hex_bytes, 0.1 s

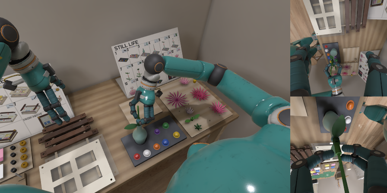R -34 571 380, -26 88 -40, 63 -16 -76, 13, tips 0 -18 130, 12 14 131, -12 11 131. L -265 406 345, 18 98 6, -32 1 95, 126, tips 0 75 145, 12 -74 147, -12 -74 147. Base. Camera 750, -1 75 66, 100 1 0

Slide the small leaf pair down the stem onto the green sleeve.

800800800800800800D70800800800800800800800800800800800800800800800000800800800800800800800800800800800800
